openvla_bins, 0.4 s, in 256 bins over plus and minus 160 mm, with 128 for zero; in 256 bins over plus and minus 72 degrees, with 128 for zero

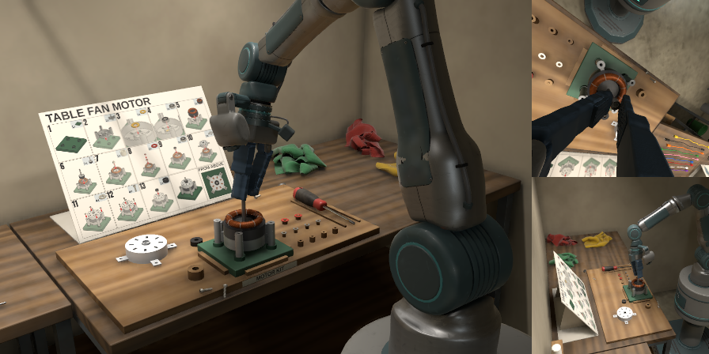R -48 31 1152, -17 98 10, -60 -2 -80, 14. Base. Camera 579, -2 -94 -35

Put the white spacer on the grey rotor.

128 131 129 128 128 128 33 128 128 128
